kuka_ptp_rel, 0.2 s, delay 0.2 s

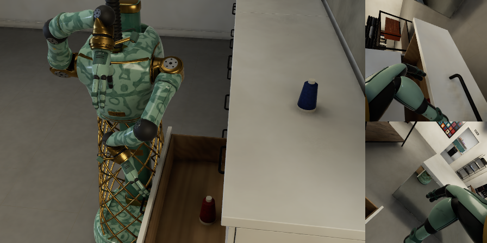R joints 144 -9 84 54 108 93 -117, 388 61 1077, 0 0 -100, 100 0 0, 81, tips 13 -10 103, 18 89 104, 3 90 105. L joints 67 -9 46 99 65 99 -34, 215 90 598, -32 36 -88, -85 -52 9, 81, tips 12 11 103, 18 -89 104, 3 -90 106. Torso joints 555. Camera 1272 376 1631, -81 -10 -57, -13 99 1

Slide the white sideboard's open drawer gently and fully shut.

L: PTP_REL {A1 -2.26, A2 -0.34, A3 -0.87, A4 -5.19, A5 0.60, A6 -2.35, A7 -5.52}
